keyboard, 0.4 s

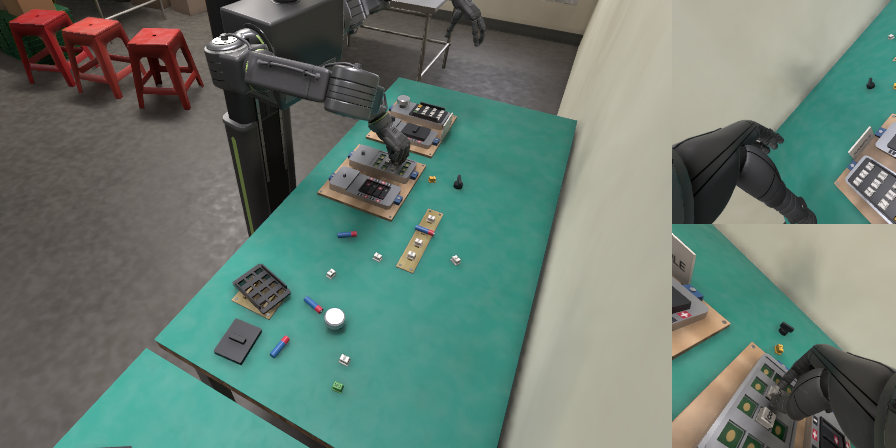R 176 718 948, 3 100 -1, 86 -3 -50, 1, tips 12 30 104, 13 50 105, 6 38 52, -9 35 47, -18 35 43. L 384 499 1267, 0 100 0, -79 0 62, 81, tips 13 10 103, 18 -89 104, 3 -90 105, -11 -90 102, -24 -88 86. Base. Camera 763, 0 72 70, 100 0 0

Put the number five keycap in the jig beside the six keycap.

R> x1 thumb 0 -1 1 index -1 1 1
